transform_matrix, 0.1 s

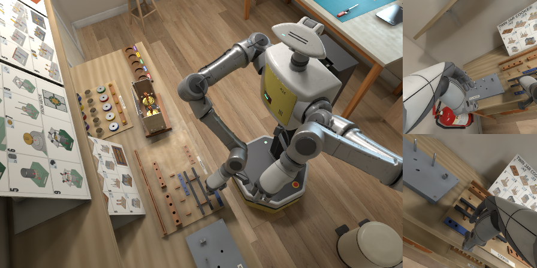R 519 189 898, 0 0 -100, 100 0 0, 12, tips 16 30 122, 18 71 123, 7 47 80, -11 44 71. L 426 363 1254, 0 0 -100, -96 -26 0, 35, tips 14 -25 134, 26 -77 136, 7 -77 135, -11 -43 71. Base. Camera 659 554 2061, -15 -50 -85, -90 42 -8
right matrix: 0.004 1.000 0.000 0.519 1.000 -0.004 -0.003 0.189 -0.003 0.000 -1.000 0.898; gripper: 0.012; thumb: 0.016 0.030 0.122; index: 0.018 0.071 0.123; middle: 0.007 0.047 0.080; ring: -0.011 0.044 0.071
left matrix: 0.265 -0.964 0.003 0.426 -0.964 -0.265 -0.004 0.363 0.005 -0.002 -1.000 1.254; gripper: 0.035; thumb: 0.014 -0.025 0.134; index: 0.026 -0.077 0.136; middle: 0.007 -0.077 0.135; ring: -0.011 -0.043 0.071
base: 0.000 0.000 0.000

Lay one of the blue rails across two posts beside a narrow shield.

right matrix: 0.004 1.000 0.000 0.520 1.000 -0.004 -0.003 0.189 -0.003 0.000 -1.000 0.890; gripper: 0.010; thumb: 0.016 0.033 0.122; index: 0.018 0.068 0.123; middle: 0.007 0.047 0.079; ring: -0.011 0.043 0.071
left matrix: 0.265 -0.964 0.003 0.425 -0.964 -0.265 -0.003 0.363 0.004 -0.002 -1.000 1.254; index: 0.026 -0.076 0.136
